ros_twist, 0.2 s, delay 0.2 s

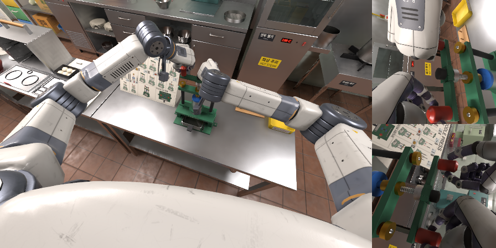R 606 -38 1107, 63 -53 -57, 65 76 1, 9, tips 19 29 124, 18 61 126, 7 45 63, -10 43 56, -22 42 51. L 631 101 1112, 47 16 -87, -32 95 0, 11, tips 15 -28 125, 15 -65 126, 6 -43 74, -10 -40 66, -21 -39 60. Base. Head 9 58. Camera 118 11 1505, 52 8 -85, 16 -99 0

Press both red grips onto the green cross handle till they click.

right_twist: {linear: {x: 0.000, y: 0.000, z: 0.000}, angular: {x: 0.00, y: 0.00, z: 0.00}}
right_gripper: {position: 0.000}
right_thumb: {thumb_x: 0.000, thumb_y: 0.000, thumb_z: 0.000}
right_index: {index_x: 0.000, index_y: 0.000, index_z: 0.000}
right_middle: {middle_x: 0.000, middle_y: 0.000, middle_z: 0.000}
right_ring: {ring_x: 0.000, ring_y: 0.000, ring_z: 0.000}
right_little: {little_x: 0.000, little_y: 0.000, little_z: 0.000}
left_twist: {linear: {x: 0.000, y: 0.000, z: 0.000}, angular: {x: 0.00, y: 0.00, z: 0.00}}
left_gripper: {position: 0.000}
left_thumb: {thumb_x: 0.007, thumb_y: -0.060, thumb_z: -0.022}
left_index: {index_x: 0.011, index_y: 0.058, index_z: -0.026}
left_middle: {middle_x: 0.000, middle_y: 0.000, middle_z: -0.005}
left_ring: {ring_x: 0.000, ring_y: 0.000, ring_z: -0.007}
left_little: {little_x: 0.002, little_y: 0.001, little_z: -0.010}
cmd_vel: {linear: {x: 0.000, y: 0.000}, angular: {z: 0.00}}
head: {pan: 0.00, tilt: 0.00}
